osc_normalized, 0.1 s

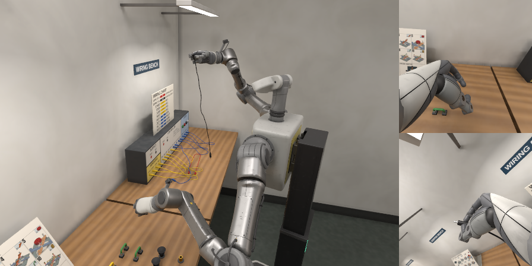R 523 -50 818, 0 100 -5, 100 0 0, 0, tips 18 40 122, 19 62 124, 7 48 68, -11 47 60. L 483 397 183, 34 -49 -80, -82 -57 0, 12, tips 17 -31 122, 18 -71 123, 7 -46 80, -11 -43 71. Base. Camera -181 1084 932, 47 -80 -37, -86 -51 2

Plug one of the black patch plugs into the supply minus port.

[-0.002, -0.002, 0.001, 0.000, 0.000, 0.000, 1.00, 0.000, 0.000, 0.000, 0.000, 0.000, 0.000, 0.000, 0.000, 0.000, 0.000, 0.000, 0.000, 0.000, 0.000, 0.000, 0.000, 0.000, 0.000, 0.79, 0.000, 0.000, 0.000, 0.000, 0.000, 0.000, 0.000, 0.000, 0.000, 0.000, 0.000, 0.000, 0.000, 0.000, 0.000]
